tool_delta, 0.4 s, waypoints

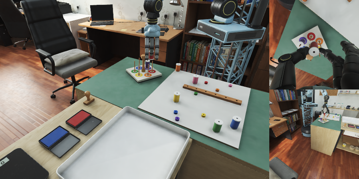R 103 427 1088, 0 100 -1, -5 -1 -100, 26, tips 0 -26 175, 30 94 176, 0 23 177, -30 95 176. Base. Camera 1390, -1 56 83, 100 2 0

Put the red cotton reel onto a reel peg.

R495482508501500499486t500515494i500500500m500476490r500501499 B500500501
